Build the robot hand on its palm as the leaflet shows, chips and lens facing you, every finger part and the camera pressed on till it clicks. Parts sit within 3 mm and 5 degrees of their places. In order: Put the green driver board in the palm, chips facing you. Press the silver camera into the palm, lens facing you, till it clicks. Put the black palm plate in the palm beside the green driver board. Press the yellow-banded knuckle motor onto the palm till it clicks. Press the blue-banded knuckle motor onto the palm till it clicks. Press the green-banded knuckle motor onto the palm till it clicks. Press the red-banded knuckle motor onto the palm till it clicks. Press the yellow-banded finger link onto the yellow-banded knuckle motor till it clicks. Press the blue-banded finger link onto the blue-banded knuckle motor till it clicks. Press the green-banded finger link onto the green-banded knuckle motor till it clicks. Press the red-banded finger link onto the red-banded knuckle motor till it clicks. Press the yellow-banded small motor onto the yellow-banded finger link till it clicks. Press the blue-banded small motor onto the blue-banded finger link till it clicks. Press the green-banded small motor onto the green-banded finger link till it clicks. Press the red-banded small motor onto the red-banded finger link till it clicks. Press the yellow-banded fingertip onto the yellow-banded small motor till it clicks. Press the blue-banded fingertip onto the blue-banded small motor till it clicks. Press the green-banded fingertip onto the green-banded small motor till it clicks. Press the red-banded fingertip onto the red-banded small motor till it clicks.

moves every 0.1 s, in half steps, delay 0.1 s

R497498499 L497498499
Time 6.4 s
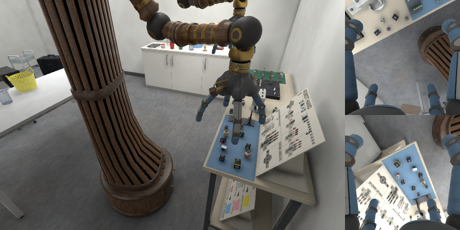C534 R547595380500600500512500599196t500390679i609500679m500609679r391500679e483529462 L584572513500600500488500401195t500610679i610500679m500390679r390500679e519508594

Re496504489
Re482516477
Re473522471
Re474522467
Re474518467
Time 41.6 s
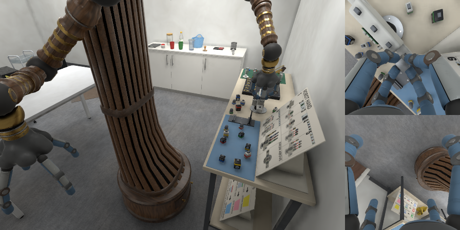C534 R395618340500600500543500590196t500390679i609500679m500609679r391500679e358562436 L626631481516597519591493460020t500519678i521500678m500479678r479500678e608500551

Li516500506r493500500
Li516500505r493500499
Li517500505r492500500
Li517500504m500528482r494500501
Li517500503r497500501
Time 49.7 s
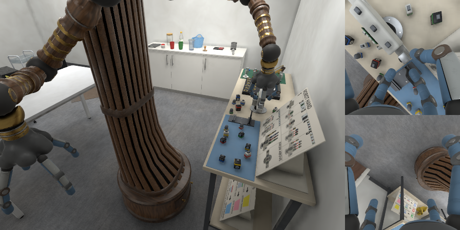C534 R395618340500600500543500590196t500390679i609500679m500609679r391500679e358563436 L626630480518596520592490461053t500536679i633500665m500464679r464500679e607505553

L491486494492478499500i479500504
L487494492489468498500i486500501e497508512
L484500492488460497500i488500500
L484502489488458497500i488500500
L483502488489458498500i488500500
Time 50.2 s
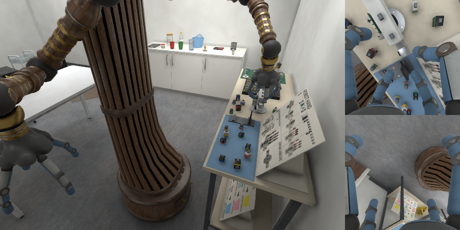C534 R395617340500600500543500590196t500390679i609500679m500609679r391500679e358563436 L624627478515597517598487485064t500542679i590500679m500458679r458500679e606506556

L482504489489458498500i488500500
L482504489487458500500i488500500
L483506490488458501500i488500500e492524513
L484508489490458500500i488500500
L484508489490458500500i488500500
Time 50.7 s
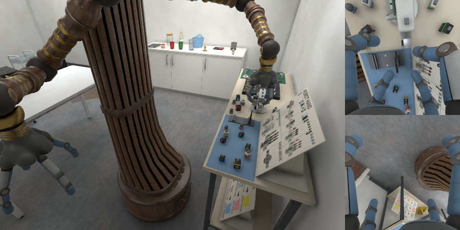C534 R395617340500600500543500590196t500390679i609500679m500609679r391500679e358563436 L619629475510599511595487527065t500542679i571500679m500458679r458500679e604514560

L483508490491458502500i488500500
L483508490491458502500i488500500
L483512488491458502500i488500500
L482514489492458503500i488500500
L484514489492460503500t500499500i496500500r501500500e489530506
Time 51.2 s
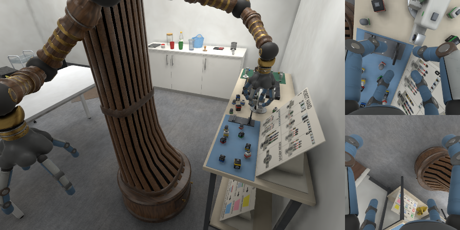C534 R395617340500600500543500590196t500390679i609500679m500609679r391500679e358563436 L614632471505600506576492565065t500542679i553500679m500458679r458500679e601523563

L484518489492460503500t500500499i492500500r499500500e488530507
L483522490492462503500
L487524492494468502500i495500500r499500500
L491524494497476502500t500500501
L494522499497488502500
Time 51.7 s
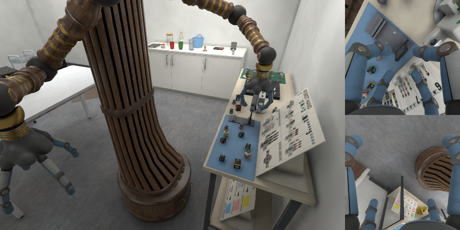C534 R395618340500600500543500590196t500390679i609500679m500609679r391500679e358563436 L610637468501600501547499588064t500542678i543500679m500458679r457500679e597533564

L496516501
L498508501
hold
hold
hold
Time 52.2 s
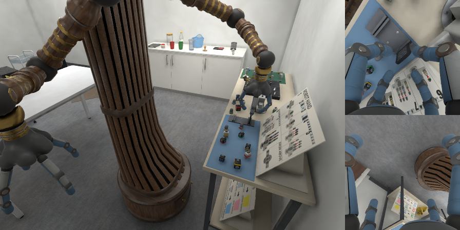C534 R395617340500600500543500590196t500390679i609500679m500609679r391500679e358563436 L610641467500600500543501591064t500542679i542500679m500458679r457500679e596536564

L500510503t500494500i495500500m500505500r505500500
L501524504
L500530503502500499500t500494500i495500500m500505500r505500500
L498530501t500494500i494500500m500505500r505500500
L498524501t500494500i495500500m500505500r505500500
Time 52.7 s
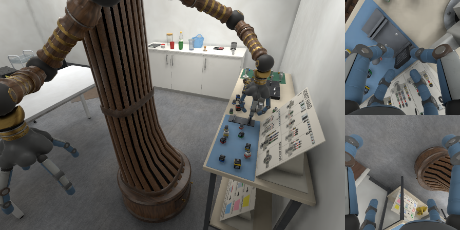C534 R395617340500600500543500590196t500390679i609500679m500609679r391500679e358563436 L610647467500600500543500590053t500535679i537500679m500463679r462500679e595538563

L498516501t500494500i494500500m500505500r505500500e499504496
L498508501t500499499i494500500m500501499r505500500
L500504503i494500500r505500500
L500504503i494500500r505500500
Li494500500r506500500
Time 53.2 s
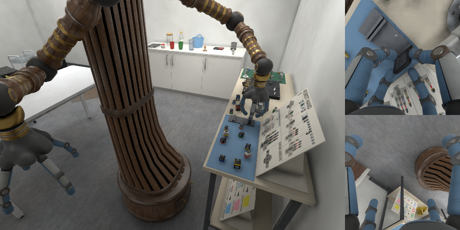C534 R395618340500600500543500590196t500390679i609500679m500609679r391500679e358563436 L610650467500600500543500590049t500533679i529500679m500464679r470500679e595540562

Li494500500m500501500r506500500
Li494500500r506500500
Li494500500r506500500
Li494500500r506500500
Li493500500r506500500
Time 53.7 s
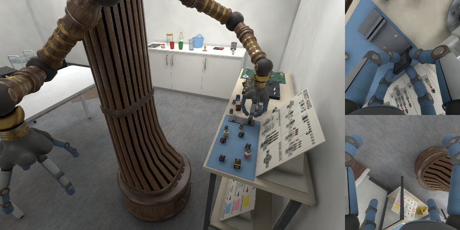C534 R395618340500600500543500590196t500390679i609500679m500609679r391500679e358563436 L610650467500600500543500590050t500533679i520500680m500464679r478500679e594540562

Li493500499r506500499
Li493500499r507500499
Li493500499r506500500
Li494500500r505500500
L498498501i499500500r506500500
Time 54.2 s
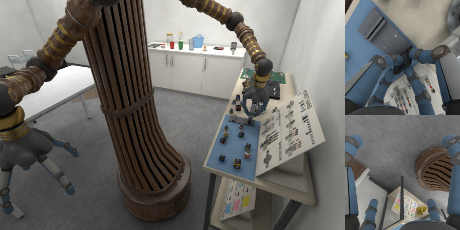C534 R395618340500600500543500590196t500390679i609500679m500609679r391500679e358563436 L610650467500600500543500590050t500533679i511500680m500464679r487500679e594540562

Li497500499r502500499
Lt500488495i482500489m500517493r516500490
Lt500480490i469500478m500529485r527500480
Lt500479489i469500477m500530484r529500479
Lt500480490m500529485
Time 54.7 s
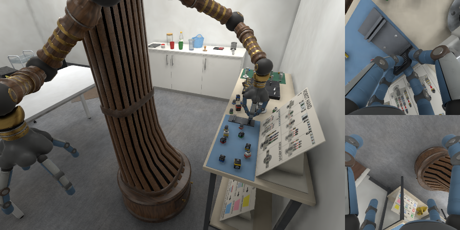C534 R395618340500600500543500590196t500390679i609500679m500609679r391500679e358563436 L610650467500600500543500590046t500531678i509500679m500466678r490500679e594540562

L498490501
L498478501
L501460504
L505442514
L516430538t500479489i468500476m500531484r529500478e507454542
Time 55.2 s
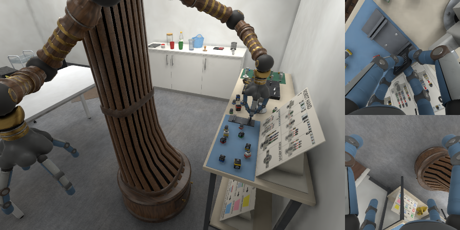C534 R395618340500600500543500590196t500390679i609500679m500609679r391500679e358563436 L610644468500600500543500590046t500531678i509500679m500466678r490500678e595538563

L524426562t500477487i465500472m501534481r533500474e501446562
L534430577499500498500t500474485i462500468m501538478r536500471e493448573
L536438583t500473484i460500466m500539476r537500469e485452576
L536446588t500473485i460500467e480454573
L538452589500500500500e476456571
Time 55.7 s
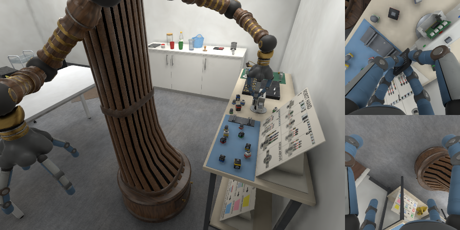C534 R395617340500600500543500590196t500390679i609500679m500609679r391500679e358563436 L618625486502600499543500590045t500530678i509500679m500466678r490500678e594525581

L540462593t500476487i463501470m501537479r535501473e472462569
L538476589500500500500t500481490i470501478m501529485r527501480e470472560
L528510564t500481491m501529486r527501481e478492537
L514542535t500480490i468500476m500531484r529500479
L503546510t500477487i465500472m500534481r533500475
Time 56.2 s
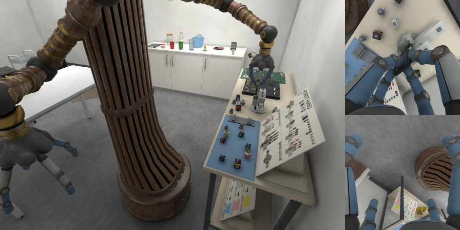C534 R395617340500600500543500590196t500390679i609500679m500609679r391500679e358563436 L628620507502600499543500590045t500531678i509500679m500466678r490500678e587517598

L498530501t500474485i462500468m501538478r536500471
L497512500t500473485i460500467m501539477r537500470
Lt500478489i466500474m501533483r531500477
Lt500481491i470500479m501529486r527501481
hold
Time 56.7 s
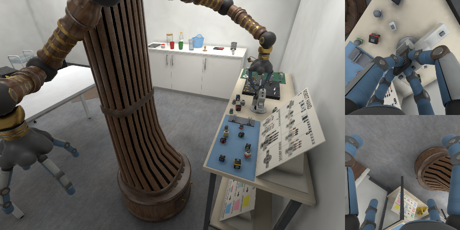C534 R395617340500600500543500590196t500390679i609500679m500609679r391500679e358563436 L628628508502600499543500590045t500530678i509500679m500466678r490500678e586521597

Li470500478
hold
L499500498
L499498498
hold
hold
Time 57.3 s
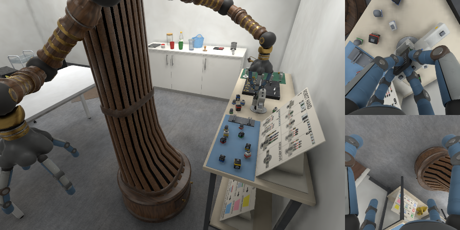C534 R395617340500600500543500590196t500390679i609500679m500609679r391500679e358563436 L628628508502600499543500590046t500531678i509500679m500466678r490500678e586521597

hold
Li507500501r493500501
hold
Li507500501r493500501
Li507500501m500529486r483500507
Li507500501r483500507
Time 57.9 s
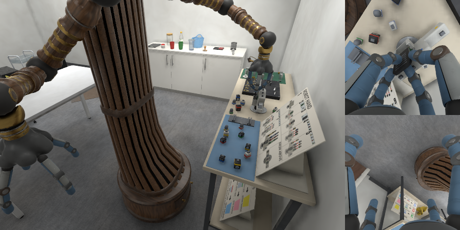C534 R395617340500600500543500590196t500390679i609500679m500609679r391500679e358563436 L628628508502600499543500590046t500531678i516500680m501466678r483500679e586521597

Li507500501m499529486r483500506
Li507500500r483500504
Li507500500r482500504
Li507500500r482500503
Li507500500r482500502
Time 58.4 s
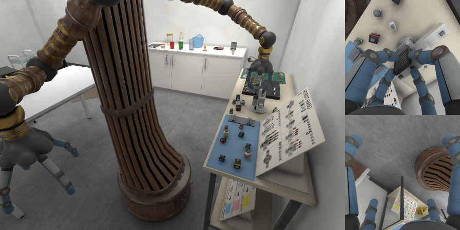C534 R395617340500600500543500590196t500390679i609500679m500609679r391500679e358563436 L628628508502600499543500590046t500531678i525500680m501466678r458500688e586521597

Li507500499r482500501
hold
Lr493500499
Lr491500498
Lr485500499
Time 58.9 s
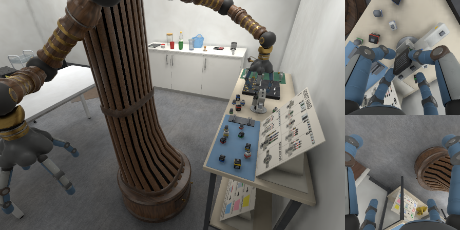C534 R395617340500600500543500590196t500390679i609500679m500609679r391500679e358563436 L628628508502600499543500590046t500531678i533500679m501466678r435500690e586521597

Lr482500499
Lr482500498
Lr485500497
Lr487500497
Lr487500496
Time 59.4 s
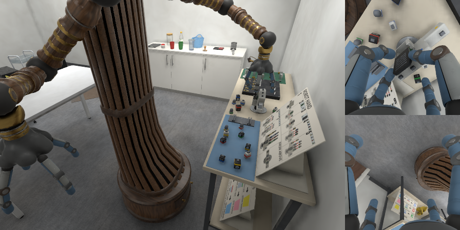C534 R395617340500600500543500590196t500390679i609500679m500609679r391500679e358563436 L628628508502600499543500590046t500531678i534500679m501466678r413500687e586521597

Lr488500496
Lr488500496
hold
hold
L500506500500498500500
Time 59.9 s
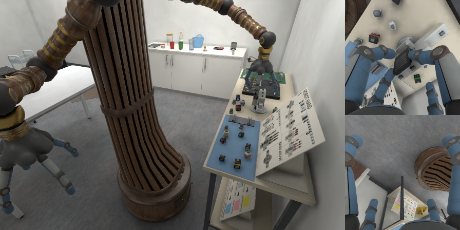C534 R395617340500600500543500590196t500390679i609500679m500609679r391500679e358563436 L628628508502600499543500590046t500531678i534500679m501466679r395500682e586521597

L500512500
L500512500503498500500
L500508503
L498508501
L498510501
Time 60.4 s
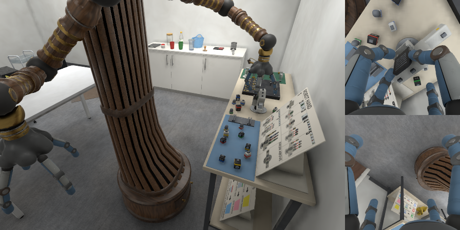C534 R395617340500600500543500590196t500390679i609500679m500609679r391500679e358563436 L629631508501600501541499591046t500531678i534500679m501466679r394500681e586522595

L498508501
L498506501
hold
hold
hold
L498506501
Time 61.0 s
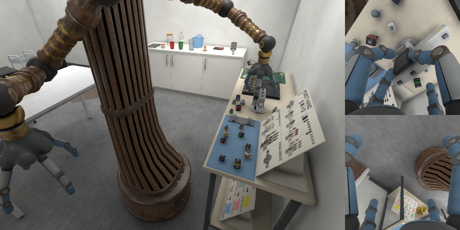C534 R395617340500600500543500590196t500390679i609500679m500609679r391500679e358563436 L629633508502600500541499591046t500531678i534500679m501466679r394500681e586524595

L498514501
L498518501
L498518501
L498518501
L498518501
